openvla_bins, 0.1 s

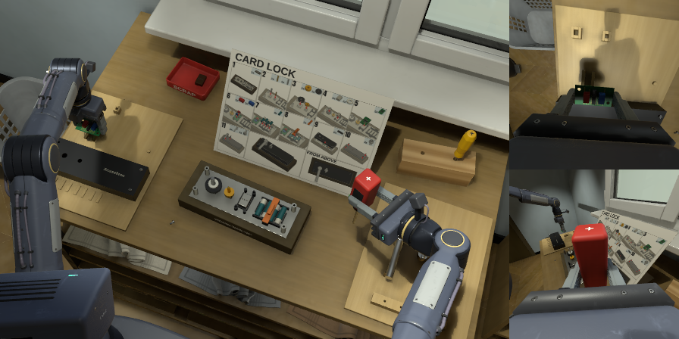R 230 53 1270, -64 -47 61, 74 -58 33, 42. L -440 -118 1590, -1 49 87, 94 30 -15, 69. Base. Camera 1413, 1 -49 -87

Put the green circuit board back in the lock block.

128 128 128 128 128 128 74 143 131 119 128 128 128 137 128 128 128
